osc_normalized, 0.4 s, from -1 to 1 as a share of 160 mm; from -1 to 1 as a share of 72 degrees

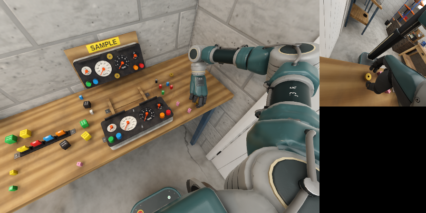R 422 -389 36, 0 1 -100, -93 36 0, 36, tips 15 22 124, 24 72 125, 7 72 125, -10 41 66, -21 40 59. Base. Camera 118 -36 598, 52 -24 -82, -43 -90 0

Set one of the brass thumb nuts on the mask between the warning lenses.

[0.004, -0.004, -0.096, -0.005, 0.003, 0.000, 0.25, 0.000, 0.000, 0.000, 0.000, 0.000, 0.000, 0.000, 0.000, 0.000, 0.000, 0.000, 0.000, 0.000, 0.000, 0.000, 0.000, 0.000, 0.000]
